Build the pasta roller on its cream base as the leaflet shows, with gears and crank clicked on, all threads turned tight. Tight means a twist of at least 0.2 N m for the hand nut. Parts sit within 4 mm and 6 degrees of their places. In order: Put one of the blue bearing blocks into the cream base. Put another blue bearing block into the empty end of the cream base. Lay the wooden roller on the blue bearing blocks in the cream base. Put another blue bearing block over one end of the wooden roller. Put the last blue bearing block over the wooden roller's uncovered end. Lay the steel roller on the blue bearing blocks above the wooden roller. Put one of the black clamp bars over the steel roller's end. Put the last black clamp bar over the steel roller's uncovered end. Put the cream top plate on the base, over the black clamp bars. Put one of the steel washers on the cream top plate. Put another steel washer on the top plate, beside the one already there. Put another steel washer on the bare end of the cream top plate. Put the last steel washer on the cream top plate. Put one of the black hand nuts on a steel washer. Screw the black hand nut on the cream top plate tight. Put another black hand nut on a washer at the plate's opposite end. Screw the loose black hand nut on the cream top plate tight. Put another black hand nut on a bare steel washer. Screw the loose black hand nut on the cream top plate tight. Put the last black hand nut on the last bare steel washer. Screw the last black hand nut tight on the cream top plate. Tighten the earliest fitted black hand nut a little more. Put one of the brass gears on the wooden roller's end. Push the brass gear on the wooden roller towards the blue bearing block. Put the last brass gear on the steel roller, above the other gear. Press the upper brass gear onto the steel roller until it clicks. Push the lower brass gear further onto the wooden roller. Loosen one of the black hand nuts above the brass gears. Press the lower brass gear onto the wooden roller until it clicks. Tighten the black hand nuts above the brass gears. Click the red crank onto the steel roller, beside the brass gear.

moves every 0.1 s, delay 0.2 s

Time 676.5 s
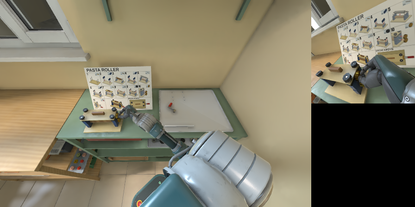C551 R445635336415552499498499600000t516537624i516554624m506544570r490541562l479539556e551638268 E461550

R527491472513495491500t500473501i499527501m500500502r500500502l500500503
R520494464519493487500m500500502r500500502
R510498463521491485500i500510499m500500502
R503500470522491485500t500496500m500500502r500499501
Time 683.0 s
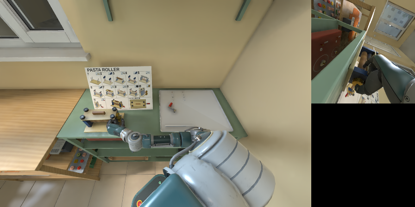C551 R436645331473529592404491475040t515509624i515586625m506543573r490540565l478539559e554628297 E461550

R498503509507509500500r500501500
R499503510505508500500m500501500r500501499
Ri500497501
hold
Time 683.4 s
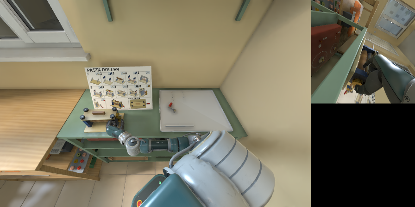C551 R436646331480521596402490482040t515509624i515585625m506543575r490540567l478539559e551632292 E461550

R500501513i501497501
hold
R500501514501502499500i501496501
R501502516501500499500t500501500
R501502516501501499500t500506500i501492500
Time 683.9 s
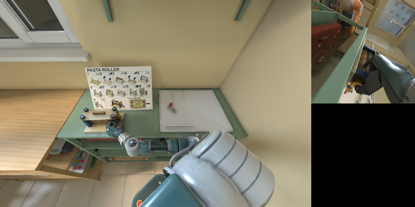C551 R436646331480520596402490482040t515509624i514585625m506544574r490540566l478539559e551632291 E461550

R500502516501503499500t500511500i501488500
Rt500511500i501488500
Rt500499500i501494500
R501501515t501508499i502489500m500500498r500500499l501500499
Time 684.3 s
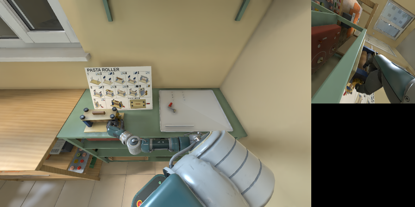C551 R435646331475520595403490477035t515514625i514584625m506544574r490540566l478539559e553631293 E461550

Rt501519496i503478497m500500497r500500497l501500497
Rt502531493i504467494m500500497
Rt502529493m500500497r500500497l501500497
Rt502530492i504465493m500500497r500500497l500500498
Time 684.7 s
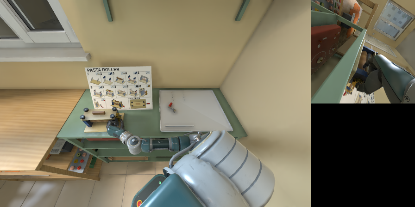C551 R435646331475520595403490477033t515516624i514584625m506544573r490540565l479539558e553631293 E461550

Rt503531491i505466492m500500497r500500497l500500498
R499502513t503532491i505468492m500500497r500500497l500500498
Rt503532490i505471492m500500497r500500497l500501498
Rt501500500i499507503m500500503r500500502l500500502
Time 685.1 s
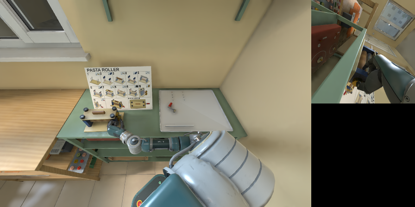C551 R436646332476520595403490477024t515520624i514574624m506544569r490540561l479539555e553631293 E461550

Ri498512504m500500506l500499506
Ri497514504m500500506
Rt501501500i497515503m500500502r500500502
Ri497515503m500500502r500500502
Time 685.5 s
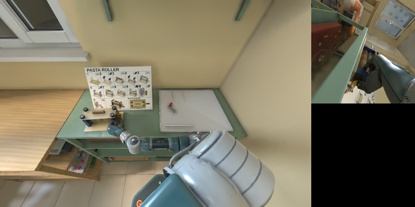C551 R436646332478520595403491479018t515520624i516563623m506544570r490540562l479539556e552631292 E461550

Ri498515502r500500502
Rr500500502
Ri499511500r500500502
Rt499500500
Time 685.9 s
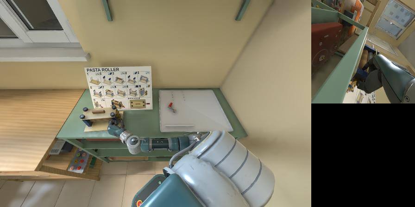C551 R436646332478520596402491480022t515521624i514572626m506543574r490540564l478539559e552631292 E461550

Ri499505500
Ri500503500
Ri500500501
Ri500499500
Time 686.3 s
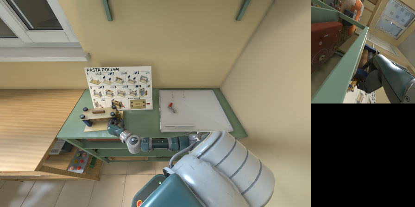C551 R436646333479520596402491480025t515521624i514579626m506544574r490540566l478539559e552631291 E461550

Ri500498500
Ri500497500
R499499500t500499500i500498500
R499499497i501497500
